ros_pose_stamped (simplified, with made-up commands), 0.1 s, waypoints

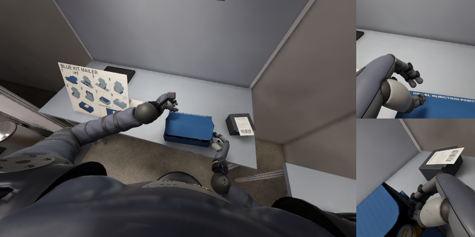R 378 -119 107, 77 55 -34, 58 -81 0, 0, tips 14 38 124, 23 56 126, 6 50 121, -10 43 56, -22 42 51. L 468 82 188, 26 -54 -80, -90 -43 -1, 18, tips 15 -31 125, 24 -63 126, 6 -64 126, -10 -40 66, -21 -39 60. Base. Camera 117 11 668, 51 8 -86, 16 -99 0
right_pose: {position: {x: 0.3784, y: -0.1190, z: 0.1072}, orientation: {x: -0.780, y: -0.249, z: -0.547, w: 0.176}}
right_gripper: {position: 0.0000}
right_thumb: {thumb_x: 0.0141, thumb_y: 0.0385, thumb_z: 0.1244}
right_index: {index_x: 0.0231, index_y: 0.0556, index_z: 0.1260}
right_middle: {middle_x: 0.0059, middle_y: 0.0503, middle_z: 0.1214}
right_ring: {ring_x: -0.0100, ring_y: 0.0430, ring_z: 0.0558}
right_little: {little_x: -0.0220, little_y: 0.0420, little_z: 0.0506}
left_pose: {position: {x: 0.4679, y: 0.0822, z: 0.1885}, orientation: {x: 0.801, y: -0.510, z: 0.267, w: 0.166}}
left_gripper: {position: 0.0178}
left_thumb: {thumb_x: 0.0153, thumb_y: -0.0306, thumb_z: 0.1246}
left_index: {index_x: 0.0239, index_y: -0.0630, index_z: 0.1258}
left_middle: {middle_x: 0.0062, middle_y: -0.0637, middle_z: 0.1259}
left_ring: {ring_x: -0.0100, ring_y: -0.0399, ring_z: 0.0660}
left_little: {little_x: -0.0214, little_y: -0.0389, little_z: 0.0598}
base: {forward: 0.0000, left: 0.0000, turn_left: 0.000}

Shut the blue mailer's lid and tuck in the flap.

right_pose: {position: {x: 0.3785, y: -0.1187, z: 0.1066}, orientation: {x: -0.780, y: -0.251, z: -0.546, w: 0.176}}
right_thumb: {thumb_x: 0.0168, thumb_y: 0.0546, thumb_z: 0.1185}
right_index: {index_x: 0.0203, index_y: 0.0405, index_z: 0.1198}
right_middle: {middle_x: 0.0059, middle_y: 0.0501, middle_z: 0.1213}
right_ring: {ring_x: -0.0101, ring_y: 0.0433, ring_z: 0.0558}
right_little: {little_x: -0.0216, little_y: 0.0420, little_z: 0.0505}
left_pose: {position: {x: 0.4520, y: 0.0077, z: 0.1844}, orientation: {x: 0.798, y: -0.562, z: 0.179, w: 0.123}}
left_gripper: {position: 0.0172}
left_thumb: {thumb_x: 0.0145, thumb_y: -0.0310, thumb_z: 0.1247}
left_index: {index_x: 0.0239, index_y: -0.0639, index_z: 0.1258}
left_middle: {middle_x: 0.0062, middle_y: -0.0636, middle_z: 0.1259}
left_ring: {ring_x: -0.0100, ring_y: -0.0401, ring_z: 0.0657}
left_little: {little_x: -0.0216, little_y: -0.0394, little_z: 0.0589}
base: {forward: 0.0000, left: 0.0000, turn_left: 0.001}
